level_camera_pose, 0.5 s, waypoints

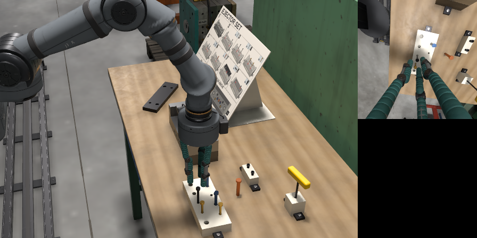R 31 848 974, -1 100 1, 36 0 93, 26. Base. Camera 966, -1 56 83, 100 2 0
R508712494499600501536500593026 B500500500

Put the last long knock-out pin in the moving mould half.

R508714494500600500536500593026 B500499500
